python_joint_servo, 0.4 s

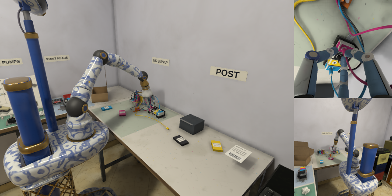R joints -35 41 -39 93 35 42 -17, 624 72 75, 27 0 -96, 96 0 27, 15, tips 0 -21 146, 9 8 145, -9 9 145. Torso joints 522. Base. Camera -145 -893 602, 57 74 -36, 79 -61 0
arm.servo_j([-0.611, 0.717, -0.676, 1.618, 0.611, 0.725, -0.301])
arm.gripper.move(0.015)
arm.move_thumb(0.000, -0.021, 0.146)
arm.move_index(0.009, 0.008, 0.145)
arm.move_middle(-0.009, 0.009, 0.145)
torso.move(0.522)
base.move(0.000, 0.000, 0.000)

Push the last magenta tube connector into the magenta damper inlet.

arm.servo_j([-0.608, 0.756, -0.683, 1.596, 0.646, 0.735, -0.319])
arm.gripper.move(0.000)
arm.move_index(-0.004, 0.005, 0.138)
arm.move_middle(0.003, 0.005, 0.138)
